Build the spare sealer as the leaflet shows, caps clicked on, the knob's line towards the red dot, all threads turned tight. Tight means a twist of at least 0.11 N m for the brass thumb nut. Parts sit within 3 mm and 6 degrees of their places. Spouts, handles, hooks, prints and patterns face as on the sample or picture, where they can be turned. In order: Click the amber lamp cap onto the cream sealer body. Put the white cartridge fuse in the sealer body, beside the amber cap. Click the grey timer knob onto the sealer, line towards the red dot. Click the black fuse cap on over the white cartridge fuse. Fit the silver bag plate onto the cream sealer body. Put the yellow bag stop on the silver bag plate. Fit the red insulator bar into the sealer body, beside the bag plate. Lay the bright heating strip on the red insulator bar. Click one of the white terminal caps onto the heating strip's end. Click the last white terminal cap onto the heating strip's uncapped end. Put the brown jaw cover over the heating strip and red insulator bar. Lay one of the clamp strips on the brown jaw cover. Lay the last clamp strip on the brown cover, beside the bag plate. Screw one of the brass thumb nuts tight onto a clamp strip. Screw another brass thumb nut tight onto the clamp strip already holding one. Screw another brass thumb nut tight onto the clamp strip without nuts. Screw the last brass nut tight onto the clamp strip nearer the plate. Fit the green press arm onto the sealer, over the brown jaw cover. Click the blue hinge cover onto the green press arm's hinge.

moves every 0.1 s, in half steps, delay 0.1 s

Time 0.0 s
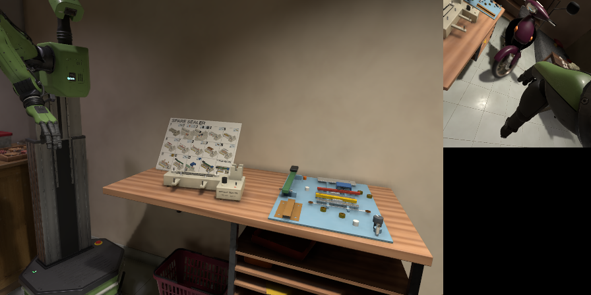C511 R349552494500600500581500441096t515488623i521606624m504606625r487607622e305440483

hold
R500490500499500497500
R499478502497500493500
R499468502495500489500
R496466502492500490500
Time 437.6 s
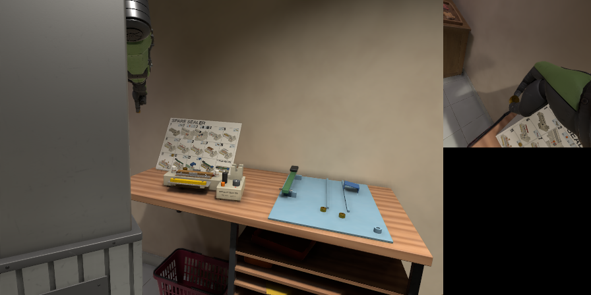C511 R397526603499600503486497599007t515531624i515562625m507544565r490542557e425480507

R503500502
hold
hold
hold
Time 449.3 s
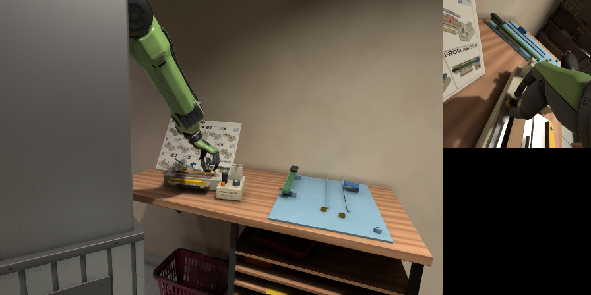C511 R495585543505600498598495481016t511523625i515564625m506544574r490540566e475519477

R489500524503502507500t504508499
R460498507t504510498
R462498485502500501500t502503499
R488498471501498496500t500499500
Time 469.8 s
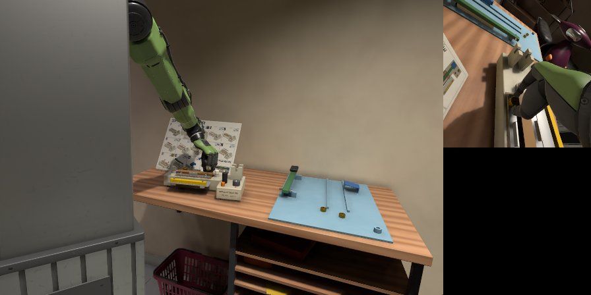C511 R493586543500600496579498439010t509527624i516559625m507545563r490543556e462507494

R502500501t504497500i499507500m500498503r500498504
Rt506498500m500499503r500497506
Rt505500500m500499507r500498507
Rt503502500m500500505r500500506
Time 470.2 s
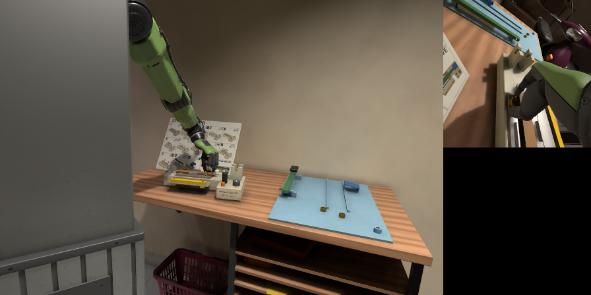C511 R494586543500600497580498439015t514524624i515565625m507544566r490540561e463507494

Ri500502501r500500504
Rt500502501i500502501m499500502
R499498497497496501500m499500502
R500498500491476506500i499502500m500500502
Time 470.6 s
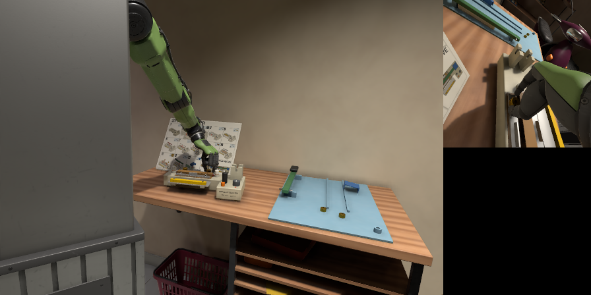C511 R494586543500600497580498440014t515526624i516566626m506543571r490540566e463507494

R502498504483456511500t500502500i499502500m500500502
R502498504485444509500m500500502
R501500503489442505500i500499500m500500502
R500500500493442503500t499502499
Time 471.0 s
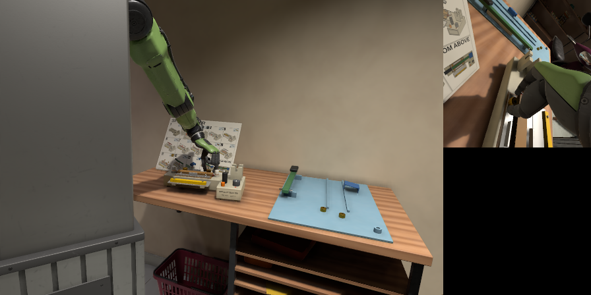C511 R494585544497599487595499467015t516526625i515568626m506543573r490540566e466511490

R500500500496442499500
R497502501497442501500
R497504501497446501500
R499502502497466501500
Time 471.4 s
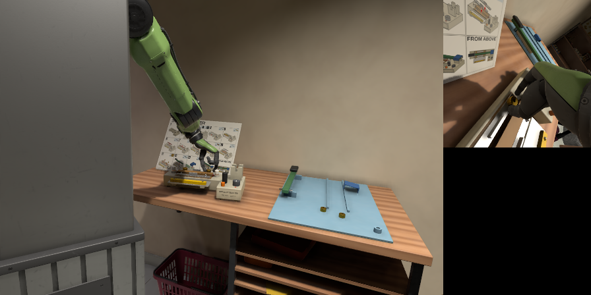C511 R494586543503599483600499508014t515526624i515567626m506543574r490540566e474518479

Rt499502500
hold
R500502500500500500500
Rt499501500i500494500
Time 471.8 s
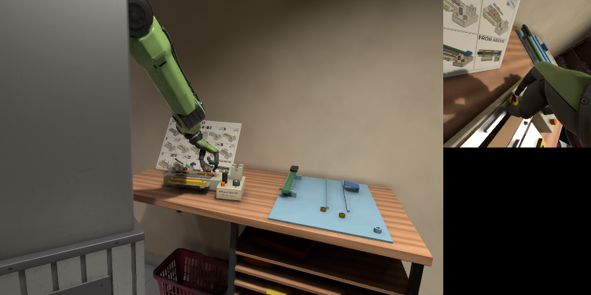C511 R494586544505598482598499519014t515527624i515567626m506543574r490540566e476519476

hold
Rt500499500i501493500
Ri501493500
Ri501493500
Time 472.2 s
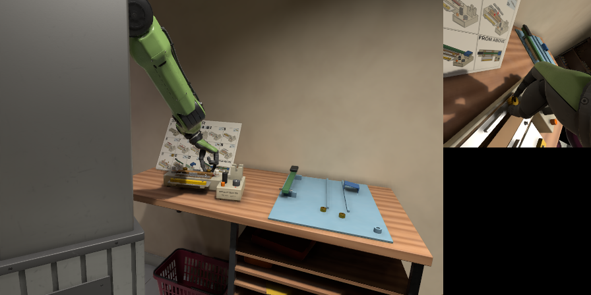C511 R494586544504598482598499519011t515526624i516561626m506543574r490540566e476519476

Ri501492499
R498502499t500508498i501491497
Rt501523493i504478490m500500498r500501498
Rt503536486i507468482m500500497r500500497
Rt504538484i508464479m500500497
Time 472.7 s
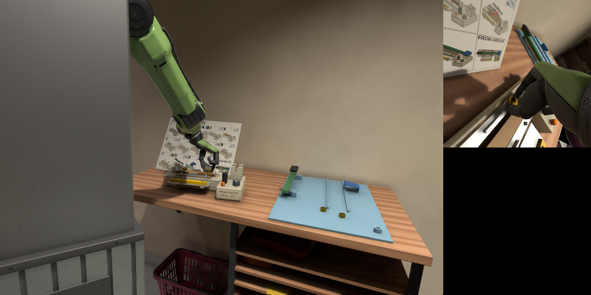C511 R494586544505598482598499519008t515527624i516556626m506543573r490541564e477519476

Rm500500497r500500497
Rm500500497r500500497
Rm500500497
Rm500500497r500501497
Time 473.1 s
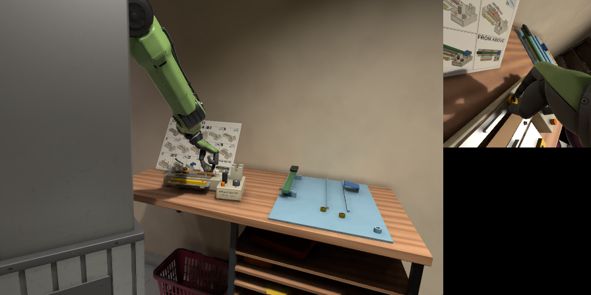C511 R494586543505598482598499519006t516528624i516556626m506544569r490540560e477519475

R499500502500502500500
R499500502502508501500m500500497r500501497
R499500502502514501500t503534486i507467482m500500497
R499500502502516501500t503528489i505472486m500500497r500501498
R499500502502518501500t504527490i505473487
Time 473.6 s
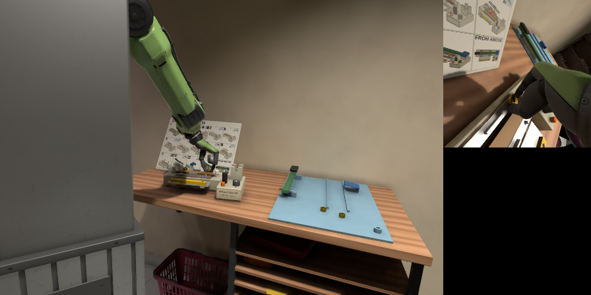C511 R494586543504598483599499514006t514528624i516556626m507544565r490542557e476519476

R499500502502518501500t505529489i505472486m500501498r500501499
R499500502502518501500t506532487i506469483
R499500502502518501500t508536484i507466480
R497500501502518501500t509537483i507464479
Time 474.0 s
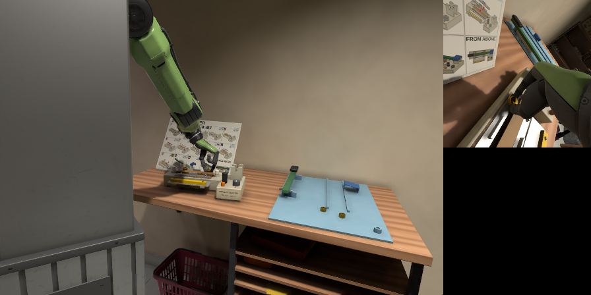C511 R494586543502599484600499501007t512529624i517556626m507545563r490543556e473518479

R497500501502518501500
R497500501500518500500t511537484
R497500501500518500500
R497500501500518500500
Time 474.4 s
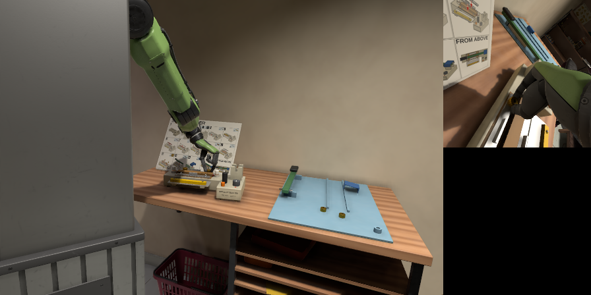C511 R494586543500599485599499488006t510529624i517555626m507545563r490543556e471516482

R497500501502518501500t514537483i507466480
R497500501502518501500
R497500501502520501500
R497500501502520501500t517537483
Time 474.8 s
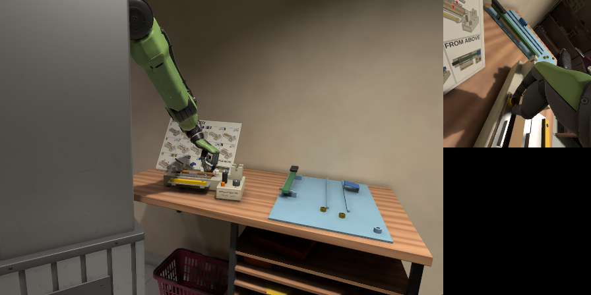C511 R494586543498599486597498476006t508529623i517555625m507545562r490543556e469514485

R497500501502518501500
R496500502502518501500
R496500502502520501500t520537483i507468481
R496500502503518499500
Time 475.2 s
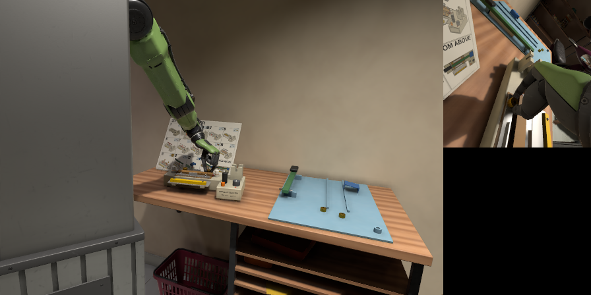C511 R494586543497599487593499464005t507529623i517554625m507545562r490543556e466511489

R496500502503512499500
Rt510534485i507467480
hold
hold
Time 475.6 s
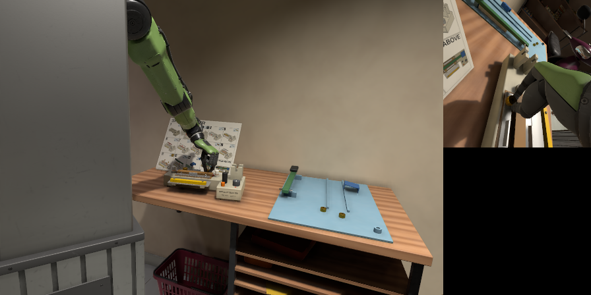C511 R493586542496599489590498456001t511533623i516554625m507545562r490543556e464510491

Rt506524490i505474486
Rt502509498i501491497
Rt500499500i500501500
Rt501498500i500502500
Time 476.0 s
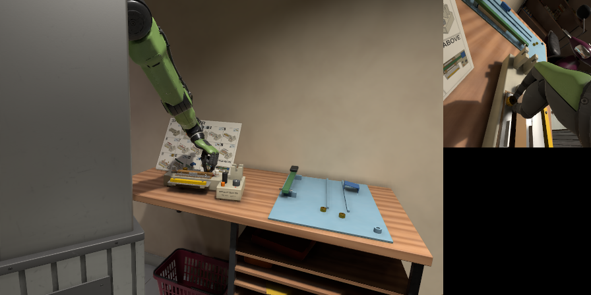C511 R493586542496599489590498456003t509532623i516555625m507545562r490543556e464510491

Rt502497500i500502500
Rt503496500i500502499
Rt505493501i499510499m500499505r500498504
Rt506493501i499511499m500499504r500497506
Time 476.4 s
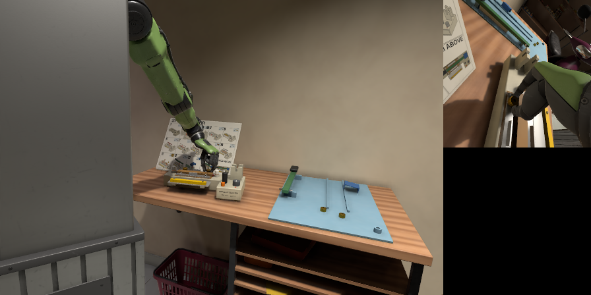C511 R493586543496599489590499456010t510527623i516560625m507545563r490543556e464509492

Rt504497501m500499508r500497507
Rt502502501i500502501r500499506
Rt501503501m500501504
Rt501503500m500500502
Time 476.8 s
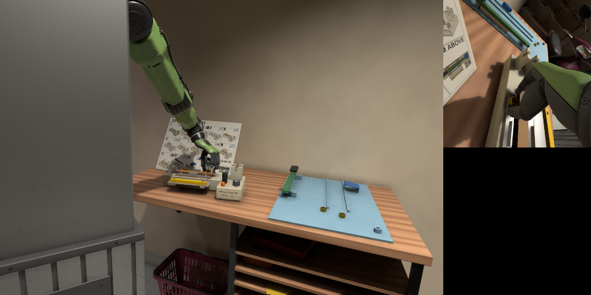C511 R493586543496599489590499456017t514524624i515570625m507543571r490539564e464509492

Rt502503500m500500502r500501501
hold
Rm499500502
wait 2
R505482503498494499500t502498500i500502500
R510464511498486496500
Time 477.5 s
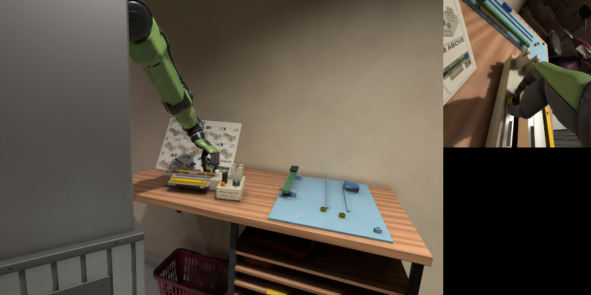C511 R493586543496599489590499456015t515526625i515568626m506543574r490540566e464509492

R516462523501470498500t501498500
R520472532504454501500t499498500
R521478538506446499500
R518476538507444497500
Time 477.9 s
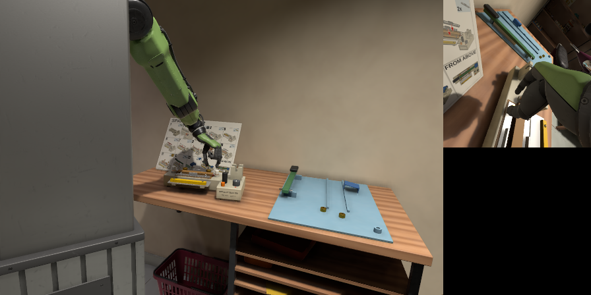C511 R497579548499599489597498475018t516524625i515570626m506543574r490540566e470511487

R514476538506442494500t499500500
R510476535507442493500
R510478533505446492500
R510478533504450491500
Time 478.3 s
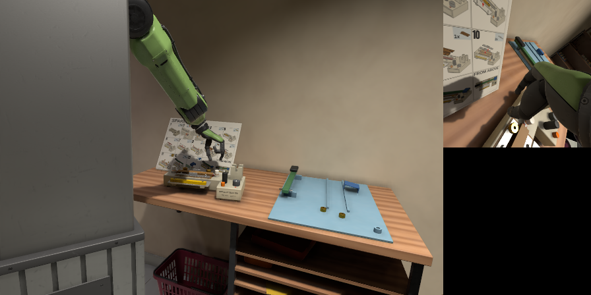C511 R500574556506600495599495516019t515523625i515570626m506543574r490540566e479513481

R509482527504460491500
R504488519504470493500
R501494510502484497500
R499496504501494498500
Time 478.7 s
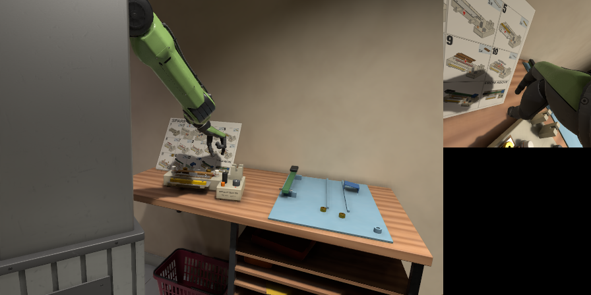C511 R502571561513599500589489544019t515523625i515570626m506543574r490540566e485513477

hold
R500500500
hold
B502500494
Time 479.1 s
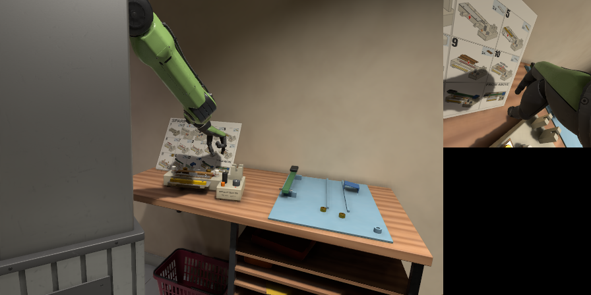C511 R502570562513599501588488546019t515523625i515570626m506543574r490540566e485513477

B506500485
B510500472
R502502501 B514499461
B518499451
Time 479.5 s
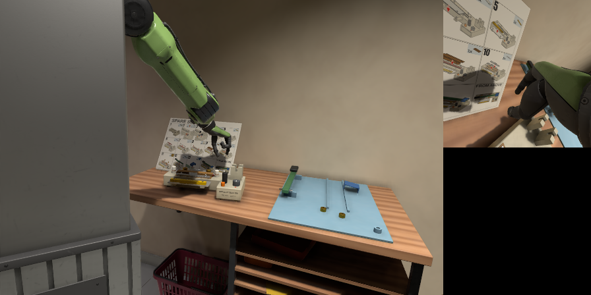C511 R510570559513599500590488541019t515523625i515570626m506543574r490540566e487513476

B522499443
R500500500 B525499435
R500500500 B527498427
B529498422
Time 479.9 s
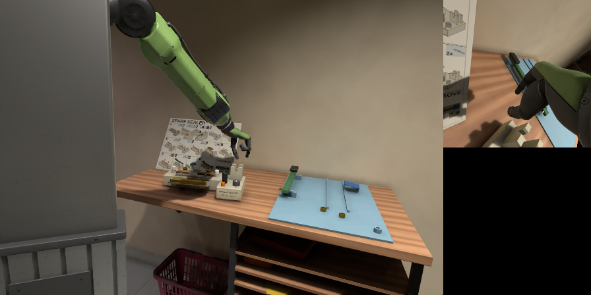C511 R533570549513599498596488525019t515523625i515570626m506543574r490540566e496513471

B530498420
R501500498 B531498419
B531498417
B531498418
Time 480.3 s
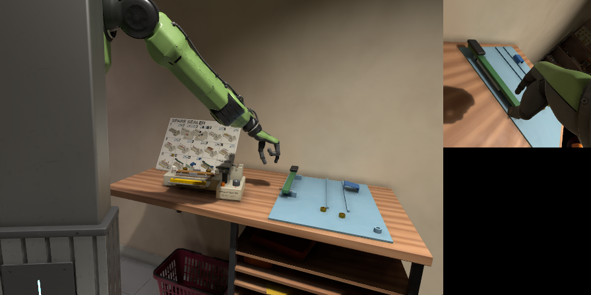C511 R562570529513599494599488502019t515523625i515570626m506543574r490540566e507513462

B530498421
B528498426
B525498432
B522498440
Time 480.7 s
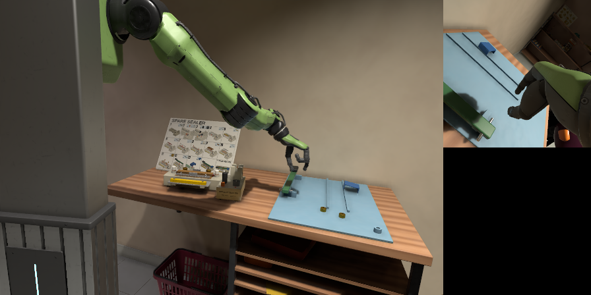C511 R584570505511599492597488480019t515523625i515570626m506543574r490540566e516513451

R498498499 B519499449
B516499460
R499498502 B512499470
R499498502 B508499481
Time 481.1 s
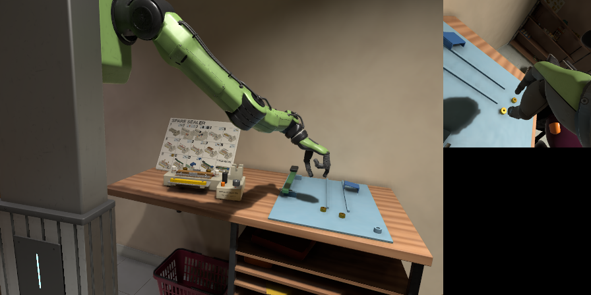C511 R595570487510599490594488467019t515523625i515570626m506543574r490540566e520513442

R497498501 B503499492
R497498501
hold
hold
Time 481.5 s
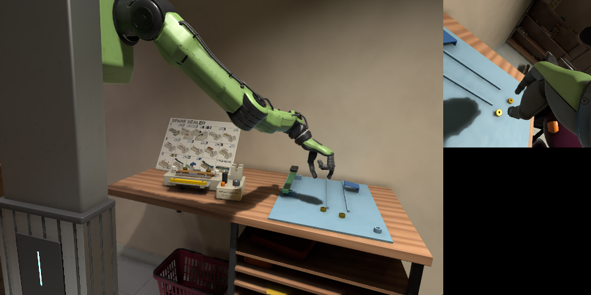C511 R596570484509599490593488465019t515523625i515570626m506543574r490540566e521513441

hold
hold
R502516497501500503500 B500500500
R505534492501498503500
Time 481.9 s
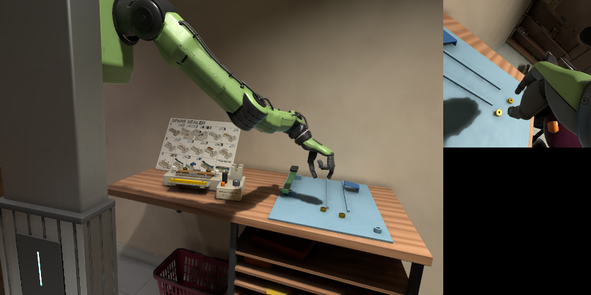C511 R596570484509599490593488465019t515523625i515570626m506543574r490540566e521513441

R507550490502496504500
R509554489504496505500
R510556488504496505500
R509556487505496503500
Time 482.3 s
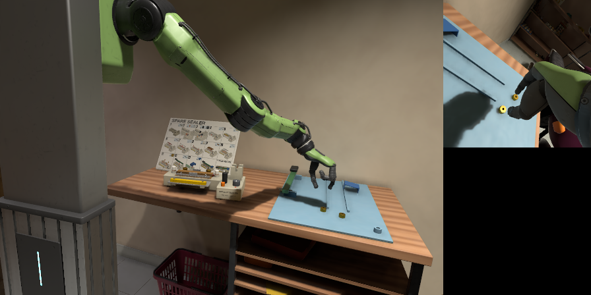C511 R598581482506600492594492467019t515523625i515570626m506543574r490540566e520514443

R507556486505494503500
R505554484505494503500
R505550489507496504500
R503544492507498504500
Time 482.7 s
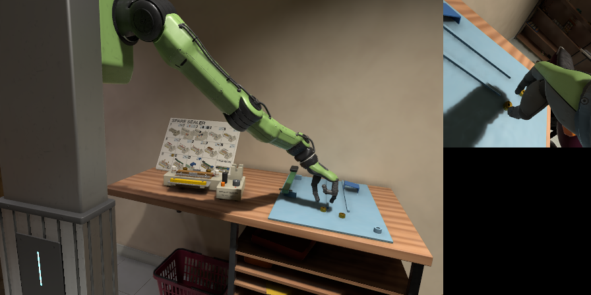C511 R599592479503600496595496470019t515523625i515570626m506543574r490540566e519514448

R501532496505498503500
R499520497503500502500
R498510499503500502500
hold
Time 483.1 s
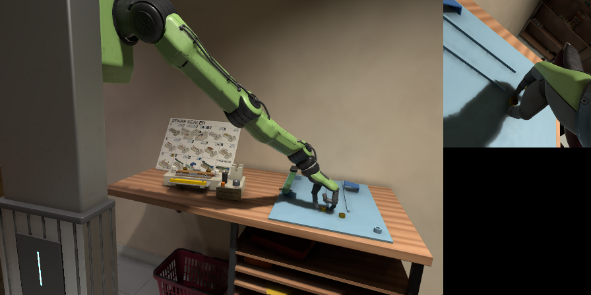C511 R599599479500600500596500471019t515523625i515570626m506543574r490540566e519513455

hold
hold
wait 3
R499498502
hold
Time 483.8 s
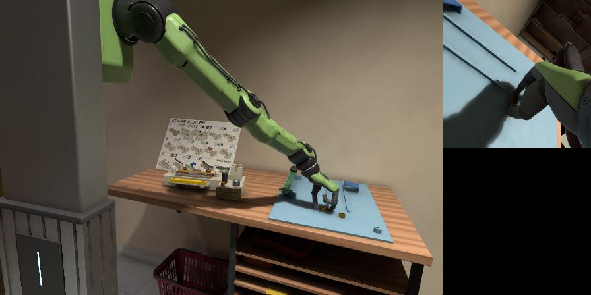C511 R599599479500600500596500471019t515523625i515570626m506543574r490540566e519512456

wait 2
Rt500506500i500494500
hold
Rt500506500i500493500
Rt500505500i500493500
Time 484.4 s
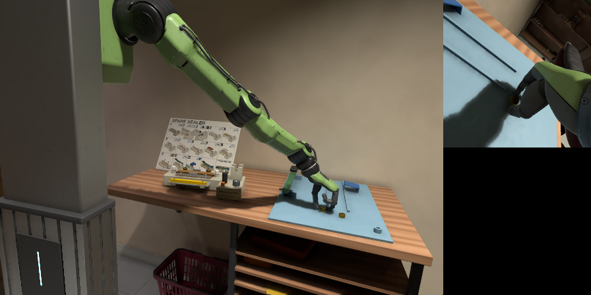C511 R599599479500600500596500471013t515527625i515566626m506543574r490540566e519512455

Rt500505500i500493500
Rt500502499i500496499
Rt500506498i501493498m500500499r500500499
Rt501509497i502492497m500500497r500500497
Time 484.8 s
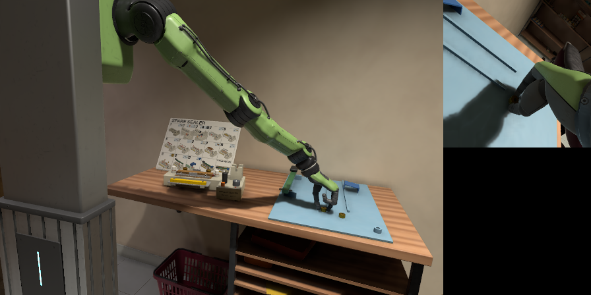C511 R599599479500600500596500471008t515529625i515562627m506543574r490540566e519512455

Rt501511497i501492497
Rt501510498m500500497r500500497
Rt501509498m500500497r500500497
Ri501491498m500500497
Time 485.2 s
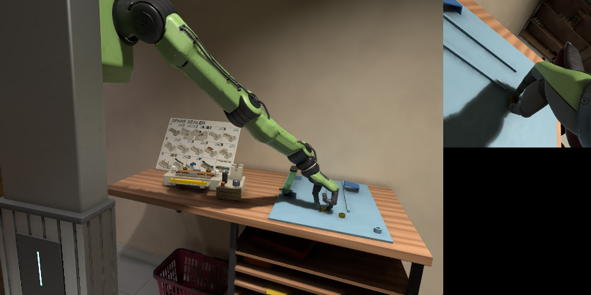C511 R599599479500600500596500471007t515530624i515561626m506544571r490540563e519512455

Rm500500497r500501497
R500492500498500499500
R500480500495500497500m500500497r500501498
R495462504493506496500
